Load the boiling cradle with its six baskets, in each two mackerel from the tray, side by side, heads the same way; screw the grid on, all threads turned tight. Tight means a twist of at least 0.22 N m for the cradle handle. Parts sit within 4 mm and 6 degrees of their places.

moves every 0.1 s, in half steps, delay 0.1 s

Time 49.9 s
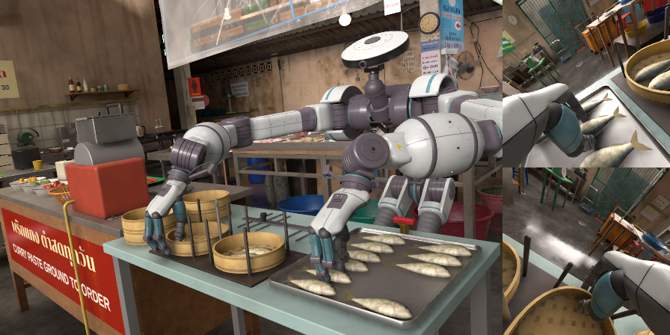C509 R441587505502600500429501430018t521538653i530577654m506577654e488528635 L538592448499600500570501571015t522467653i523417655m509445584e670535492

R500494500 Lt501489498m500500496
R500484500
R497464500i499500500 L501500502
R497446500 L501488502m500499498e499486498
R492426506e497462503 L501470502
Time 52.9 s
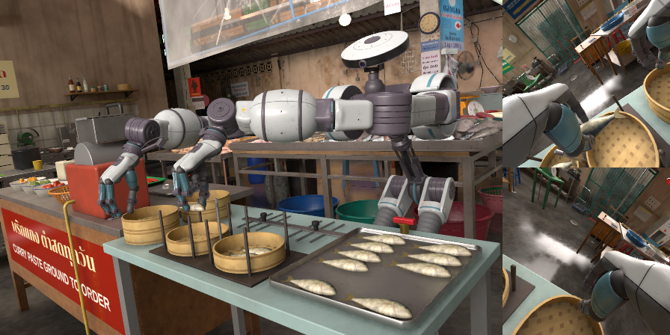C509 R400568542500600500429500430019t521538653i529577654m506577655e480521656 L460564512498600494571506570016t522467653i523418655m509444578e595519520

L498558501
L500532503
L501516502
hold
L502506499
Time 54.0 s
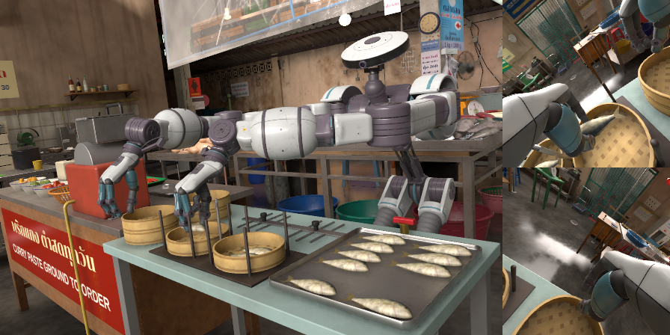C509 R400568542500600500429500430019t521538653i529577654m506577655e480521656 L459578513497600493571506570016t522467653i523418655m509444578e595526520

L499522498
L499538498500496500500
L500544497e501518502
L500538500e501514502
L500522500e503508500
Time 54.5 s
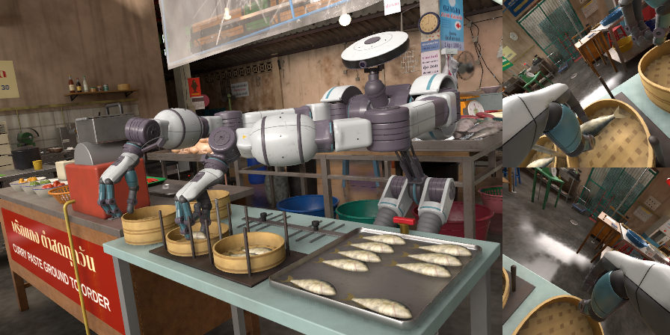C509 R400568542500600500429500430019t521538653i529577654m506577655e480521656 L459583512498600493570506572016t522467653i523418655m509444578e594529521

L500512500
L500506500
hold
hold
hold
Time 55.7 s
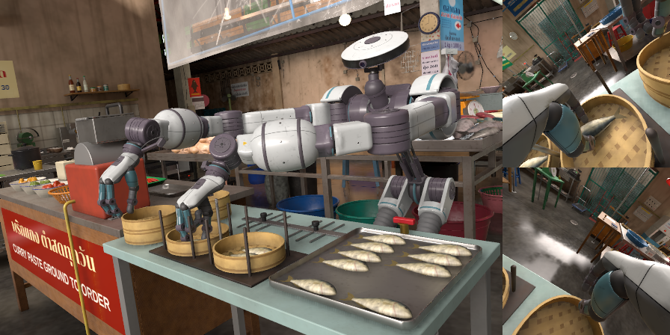C509 R400568542500600500429500430019t521538653i529577654m506577655e480521656 L459588512498600493570506572018t522469653i523416655m509444578e594531521

Li500498500m500500507
L500494500m500500508
L500482500m500500507
L502462499m500501505
L503444497m499500503
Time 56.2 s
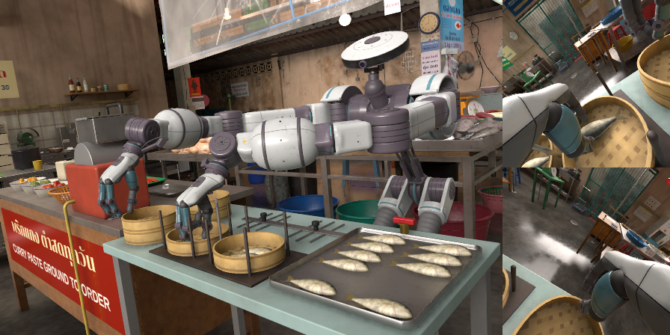C509 R400568541500600500429500430019t521538653i529577654m506577655e480521656 L459586512498600493570506572021t521471653i523413655m509445590e594530521

L509426495501500502500e510460490
L518410490m500500501e516450484
L532400479e528448477
L545404473502500499500e541454471
L562418462503498497500e555460463
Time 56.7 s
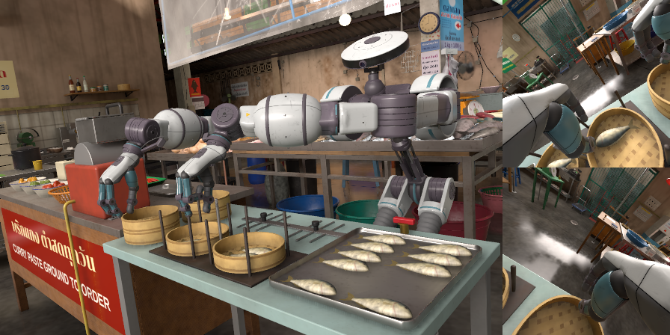C509 R400568542500600500429500430019t521538653i529577654m506577655e480521656 L463565509497600494569507572021t521471653i523413655m509446593e598520518

L575434456e567470455
L586450447e579480451
L591464444504500499500e589486450
L597480441e590494452
L598496443e593504455
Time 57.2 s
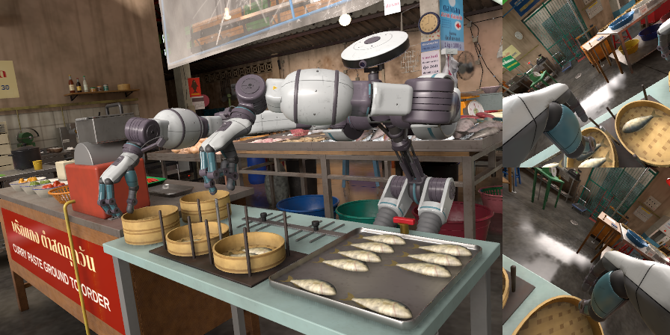C509 R400568541500600500429500430019t521538653i529577654m506577655e480521656 L484551497497600496569505572021t521471653i523413655m509446593e616513506

L597508441e594510459
L595518443503500497500e597514464
L595528443e591520469
L594536444503498497500e592522474
L591540444e593522478
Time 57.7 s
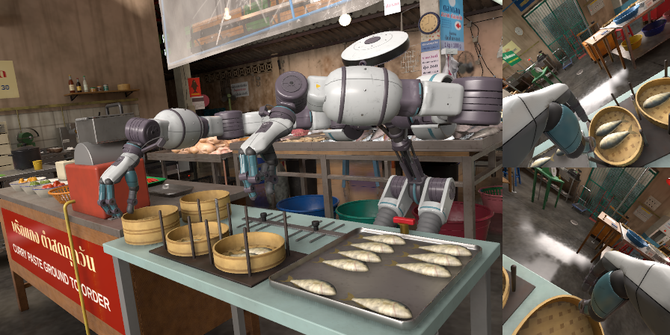C509 R400568542500600500429500430019t521538653i529577654m506577655e480521656 L506553484498600497569504572021t521471653i523413655m509446593e640516496

L591546446504498499500e591526482
L588550446e589528486
L586552447e585526490
L583558450502500499500e583526494
L582560451e581526498
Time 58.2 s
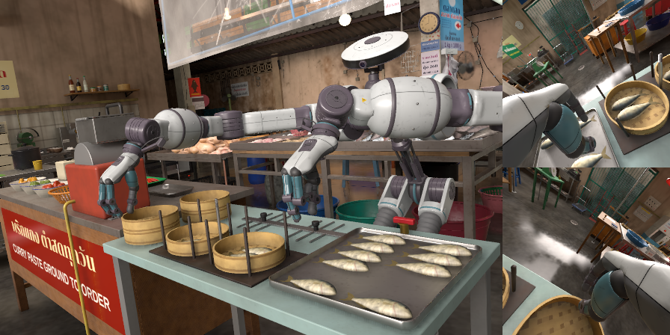C509 R400568541500600500429500430019t521538653i529577654m506577655e480521656 L531566469498600499568502573021t521471653i523413655m509446593e663522492

L578558454502500499500e572524500
L569554459e564522502
L553544470503500500500e545516502
L530530480
L515518490502500499500
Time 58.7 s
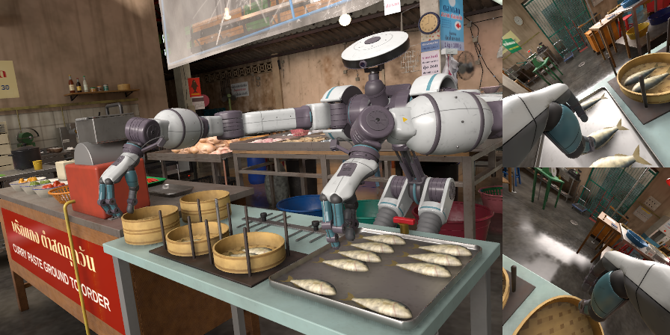C509 R400568541500600500429500430019t521538653i529577654m506577655e480521656 L547579460499600500568501573021t521471653i523413655m509446593e681528492

L507510496
L504506499
hold
hold
hold
hold
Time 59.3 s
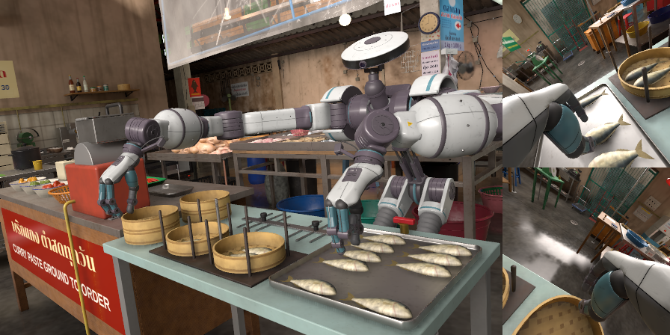C509 R400568541500600500429500430019t521538653i529577654m506577655e480521656 L549581459499600501568500573021t521471653i523413655m509446593e683529492

L500508500
L500518500
L500532500
L498540501500498500500
L500540500
L500532500
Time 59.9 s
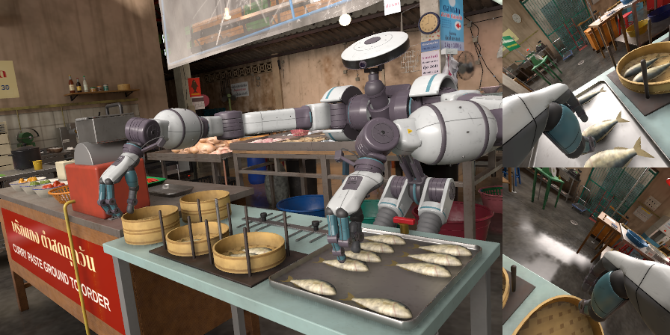C509 R400568541500600500429500430019t521538653i529577654m506577655e480521656 L549587459499600501568500574021t521471653i523413655m509446593e682531492

L502522499
L500516500
L500510500
hold
hold
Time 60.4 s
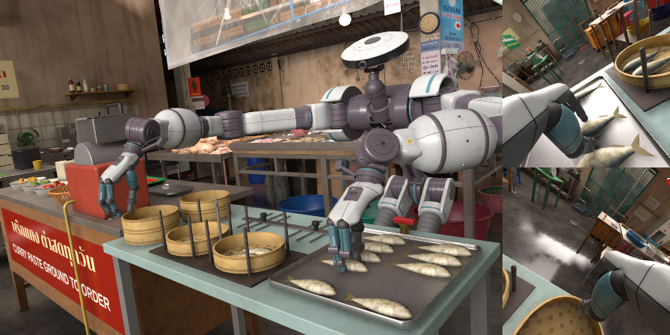C509 R400568542500600500429500430019t521538653i529577654m506577655e480521656 L549592459499600500567501574021t521471653i523413655m509446593e682534492

Lt500498500i500502500
Lt500495500i500505500
hold
Lt500501500i500502500
Lt501496499i501505499m500500499
Lt501492498i502509498m500500496
Lt501488497i502513497
Lm500500496
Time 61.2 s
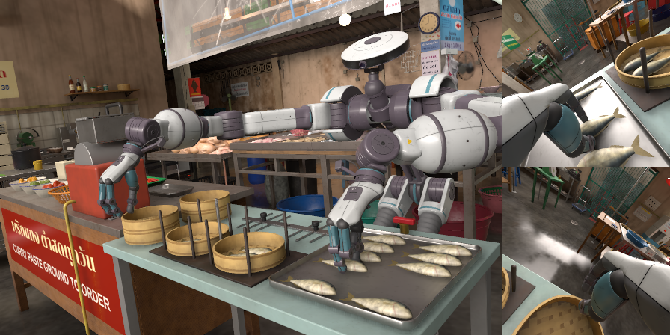C509 R400568542500600500429500430019t521538653i529577654m506577655e480521656 L549592459499600500567501574018t521469653i523415655m509446592e683534492

L500506500m500500496
L501496502t501490498m500500496
L501480502m500500496e500488500
L497458503m500500496e499476498
L494438505498500501500e496472498
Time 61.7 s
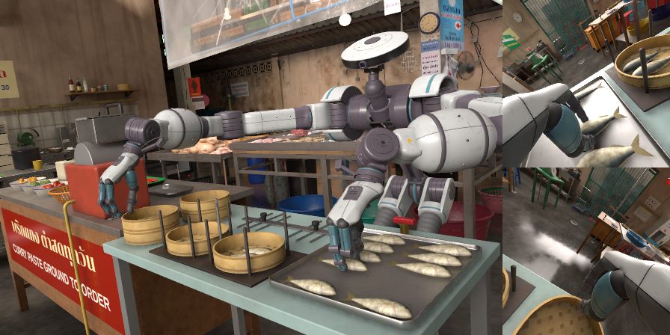C509 R400568542500600500429500430019t521538653i529577654m506577655e480521656 L549591459499600500567501574015t521467653i523417655m509446585e683533492

L485420513497502500500m500500496e487470497
L474404519497502500500e476464496
L460400530497502500500e463462496
L448406540496500501500m500499499e449464498
L437416549496502501500e438464500
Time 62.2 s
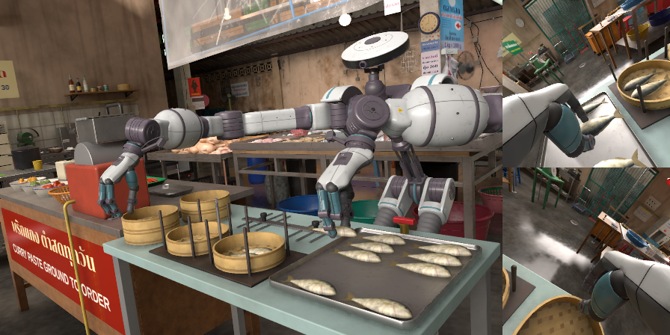C509 R400569542500600500429500430019t521538653i529577654m506577655e480522656 L544571462499600498568502573015t521467653i523417655m509446579e678525491

L429430556496502501500e429466502
L422440559e423470504
L417448560496500501500e415472507
L416458564496502501500e415480510
L412466567496502501500e413482514
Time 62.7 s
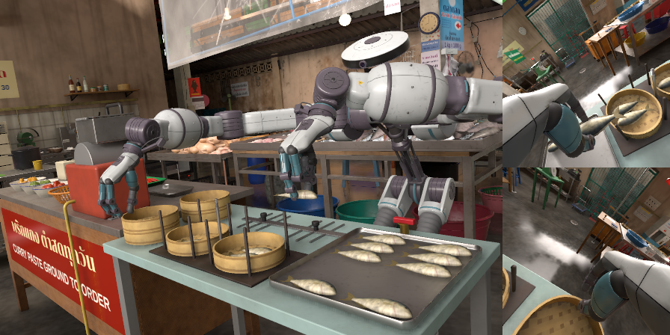C509 R400568541500600500429500430019t521538653i529577654m506577655e480521656 L528554474497600496569505573016t521467653i523417655m509445579e660517492

L411476568496502501500e412482518
L409482569494500502500e410484522
L408492571e408490526
L408500571496502501500e406494531
L409508569496502501500e407492535
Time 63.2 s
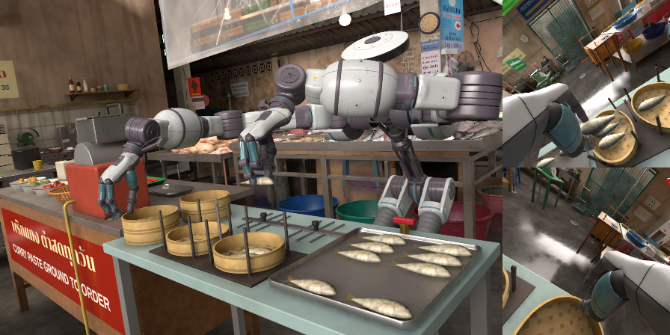C509 R400568542500600500429500430019t521538653i529577654m506577655e480521656 L503547493496600491569509572016t521467653i523417655m509445579e637513497

L411514568495502504500e411496537
L412524567495502504500e415506539
L414536565e413512543
L419550562496502501500
L425562557494502502500
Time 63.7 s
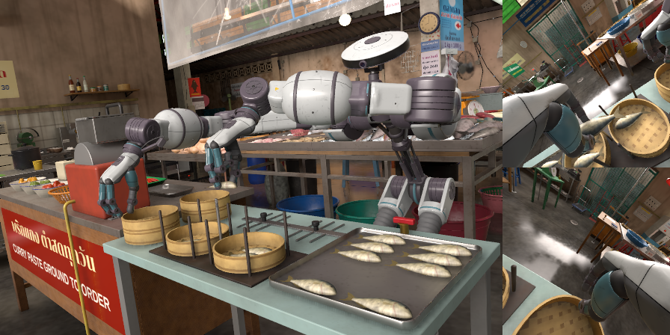C509 R400568542500600500429500430019t521538653i529577654m506577655e480521656 L481552510495599489570511570016t521467653i523417655m509445579e614513507

L442582545
L457592533495500504500e465544524
L477588516495500504500e482540512
L489568509e494532505
L500544503
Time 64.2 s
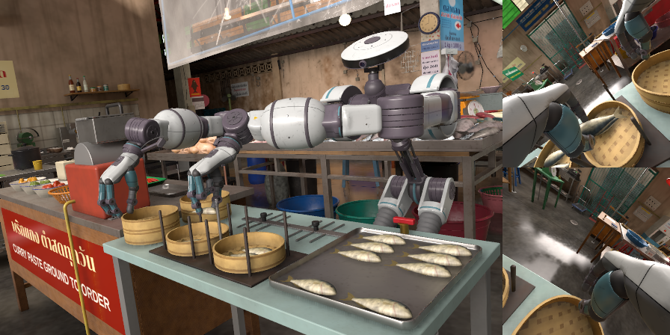C509 R400568542500600500429500430019t521538653i529577654m506577655e480521656 L467569520494599485570515569016t521467653i523417655m509445579e601522515

L501522502
L500510500
L500506500
hold
hold
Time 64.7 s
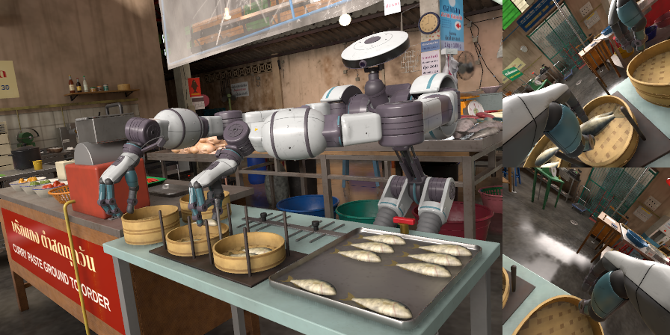C509 R400568542500600500429500430019t521538653i529577654m506577655e480521656 L466578521493599484571516569016t521467653i523417655m509445579e601526515

L502500499
hold
hold
R503510500 L500508500499498498500
R503524500 L502520499499496498500
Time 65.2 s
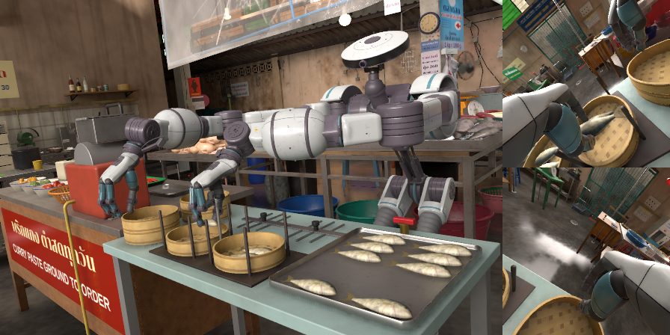C509 R400568541500600500429500430019t521538653i529577654m506577655e480521656 L467578521493599484571516569016t521467653i523417655m509445579e601526515

R503540500 L502532499
R500546500 L500538497500498500500
R499540498 L499532498500498500500
R500530500 L500520500
R500516500499500498500 L500508500
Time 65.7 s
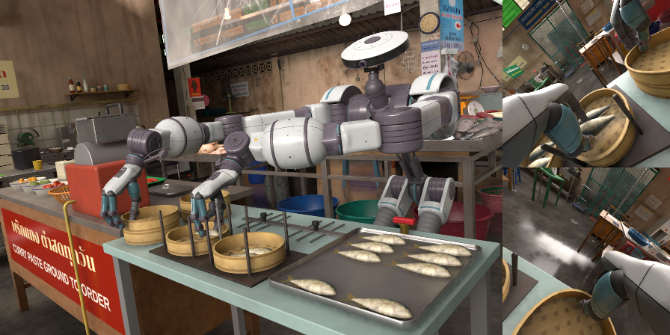C509 R401578541500600500429500430019t521538653i529577654m506577655e480526657 L467586520495599484569516571016t521467653i523417655m509445579e600530516

hold
L500502500
hold
hold
hold
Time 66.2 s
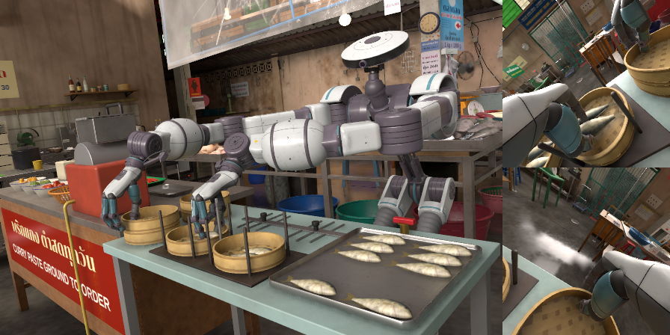C509 R401579541501600500429500430019t521538653i529577654m506577655e480527657 L467587520494599484569516571016t521467653i523417655m509445579e600531516

hold
Rt500503500i500498500m500496499 Lt501495499i501505499
Rt500504500i500496500m500494499 Lt499500500i500501500
Rt500504500m500495500 Lt500501500i500499500
Rt500504500i500496500m500496500
Rt500503500i500496500m500496500 Lt500501500i500499500
Rt500503500i500496500m500495500 Lm500501504
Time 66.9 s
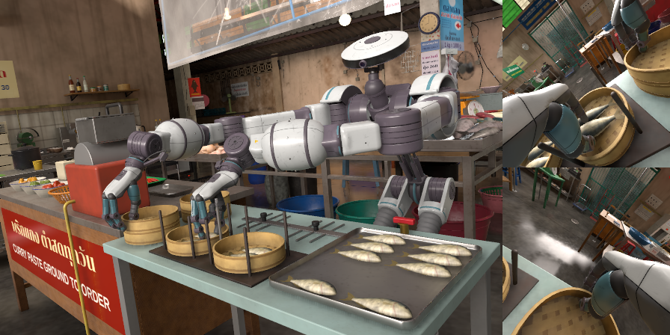C509 R401579541501600500429500430009t521543653i529573654m506571654e480527657 L467586520494598484569516571018t521469653i523416655m509445579e600531516

Rt500504500i500496500m500495500 Li499498500m500501508
Ri500496500m501500500 Lt500501500m500502509
Rt500499500i500496500m500501500 Lm500500508
Rt501506498i500497499m500496499 Lm500499506
Rt502520493i500489495m500491496 Lm500500503
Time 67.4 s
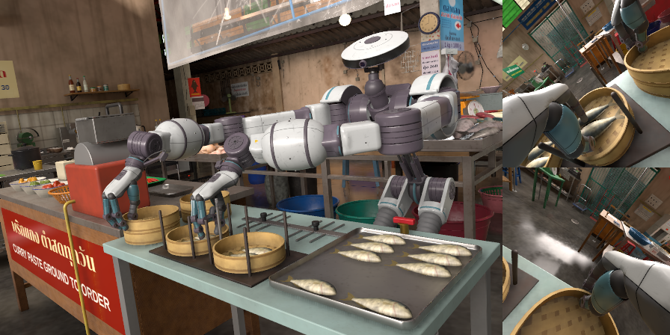C509 R401579541501600500429500430002t521545653i529567655m506569655e480527657 L467586520494598484569516571019t521470653i522414655m509447587e600531516

Rt503527489i500486493m501490495 Lm500500502
Rt503525490
Ri499486494
L500492500e497488500
Rm500491496 L500480500
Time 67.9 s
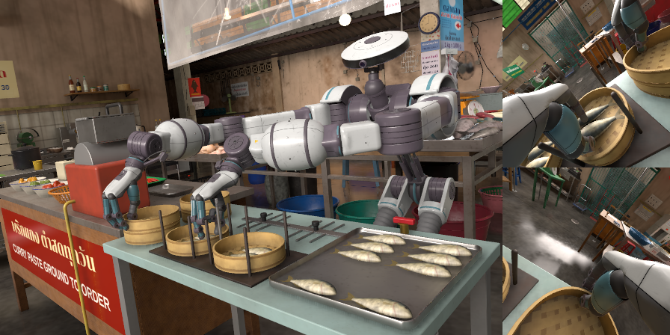C509 R401579541501600500429500430000t522548652i531566654m506567654e480527657 L467586520494598484569516571020t521470653i522413655m509446592e600531516

L500462500
L503446500
R500492500 L506424498e506460495
R502480499 L512406493503500500500e511448491
R508456494e500474497 L523398484504500499500e521446485
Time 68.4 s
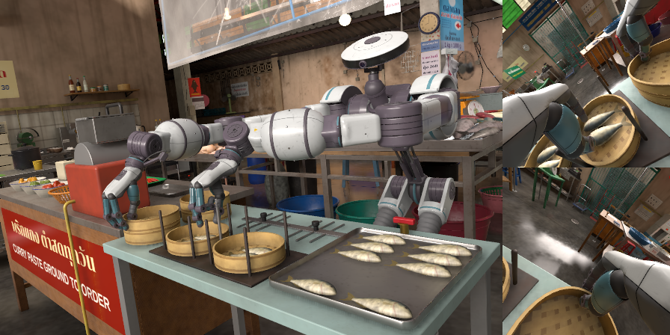C509 R401579541501600500429500430000t522548652i530566654m506567654e480527657 L467578520494598484569516571020t521470653i522413655m509446592e601525515

R520432483e502462493 L537398475504502499500e535450476
R536416468t502526490i499484493m501490495e504456483 L556412464503502497500e551458468
R552418452t502524491i499485494m501491496e508460475 L574432452504500499500e568470460
R564428440e510462466 L585456443504500499500e583480456
R571438432e515466462 L591478438504500499500
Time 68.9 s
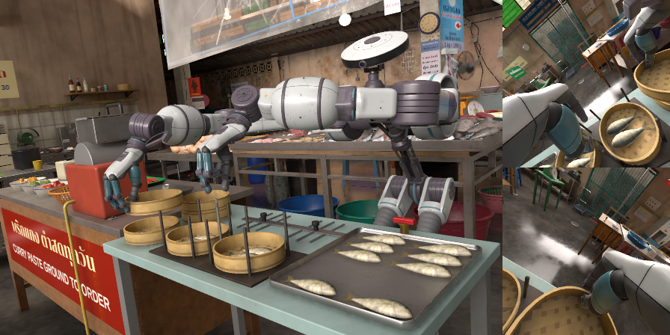C509 R407563536501600499429500430000t522548653i529566654m506566654e481518654 L478553513495599486570514571020t521470653i522413655m509446592e611513509

R575448428e517472458 L593492437503502497500
R578454428e519474454 L596504437505502496500
R580460427e521474447 L596512437
R580462424e525474446 L594518438504500499500
R581470423e528478443 L594526438504500499500
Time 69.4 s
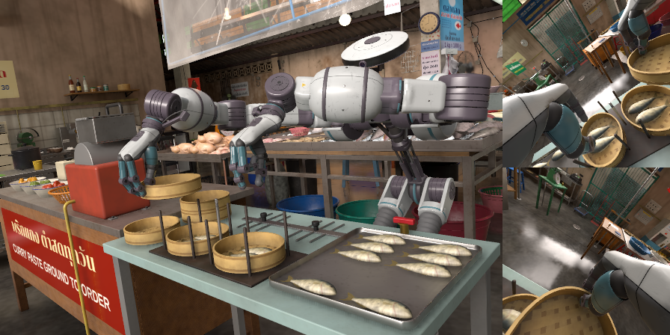C509 R426549518501600499429500430000t522548653i529566654m506566655e485511643 L502550498496599489570511570020t521470653i522413655m509446592e636513498

R581474423 L593530437506500498500
R583478421 L591530438
R583482421 L591532441504502499500e595520487
R583486421 L591534441504502499500e596518491
R586490422 L591536441e597516495
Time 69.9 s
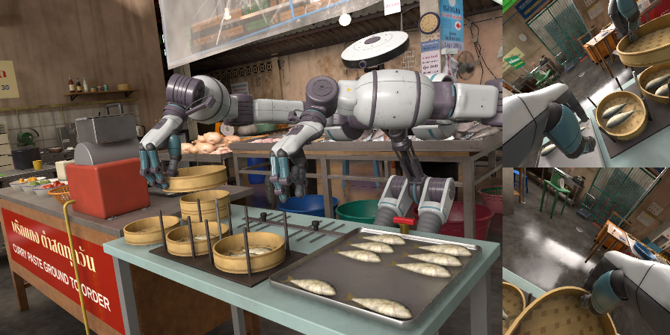C509 R447543498501600499429500430000t522548653i529566654m506566655e493507627 L525558482496600492571508570020t521470653i522413655m509446592e661519492

R586498422500500503500 L591536441503500497500
R586506422e549496431 L591538441505500496500
R581518423e551500430 L591538441e586516507
R580530424e555508434 L591538441504502499500e589512510
R566542438e547514443 L591536441e583510512
